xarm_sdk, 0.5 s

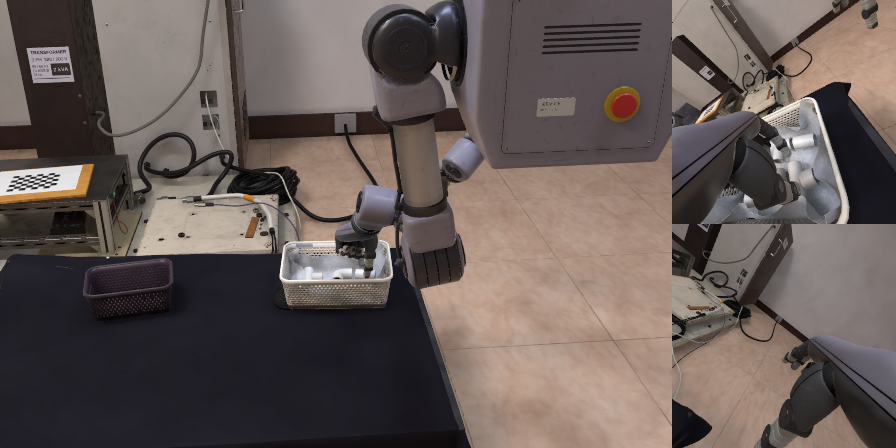R 692 21 428, 28 0 -96, 96 0 28, 96, tips 15 -12 123, 26 105 124, 5 106 125, -16 106 122, -40 102 103. L 448 238 382, 0 0 -100, -96 -29 0, 20, tips 15 -22 125, 23 -71 126, 5 -43 75, -11 -40 66, -27 -38 59. Base. Camera -1034 382 1210, 90 -5 -44, -7 -100 -2
right.set_servo_cartesian([692.1, 20.7, 428.5, 164.0, -0.2, 90.0])
right.set_gripper_position(850)
right.move_thumb(15.0, -12.0, 123.1)
right.move_index(25.9, 105.4, 124.4)
right.move_middle(5.0, 106.3, 125.3)
right.move_ring(-16.1, 106.2, 121.7)
right.move_little(-39.7, 102.0, 103.2)
left.set_servo_cartesian([447.6, 238.2, 382.1, 179.9, 0.3, -73.2])
left.set_gripper_position(178)
left.move_thumb(14.8, -21.9, 124.7)
left.move_index(22.6, -70.5, 125.7)
left.move_middle(5.0, -43.4, 74.6)
left.move_ring(-11.3, -39.7, 65.9)
left.move_little(-27.0, -37.5, 59.0)
base.move(0.0, 0.0, 0.0)

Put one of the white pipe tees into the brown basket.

right.set_servo_cartesian([691.7, 21.6, 428.1, 164.0, -0.2, 90.0])
left.set_servo_cartesian([449.2, 233.4, 329.3, 180.1, 0.3, -73.2])
left.move_thumb(14.5, -22.2, 124.2)
left.move_index(22.7, -70.7, 125.8)
left.move_middle(5.0, -43.4, 75.0)
left.move_ring(-11.4, -39.6, 65.9)
